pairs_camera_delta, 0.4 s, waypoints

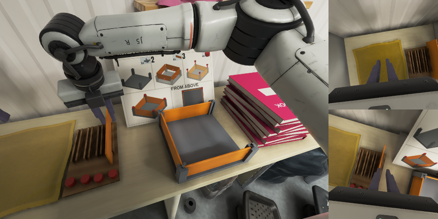R -183 28 435, -10 55 83, 92 -27 29, 20. L -480 23 383, -7 56 83, 96 -18 21, 20. Base. Head -15 42. Camera 438, 0 -74 -67

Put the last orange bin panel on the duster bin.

R: position x=-24 y=+18 z=+26 rotation rx=-0.3 ry=+4.3 rz=+4.1 | L: position x=+0 y=+0 z=+0 rotation rx=+0.0 ry=+0.1 rz=+0.0 | base forward=+0 left=+0 turn_left=+0.0
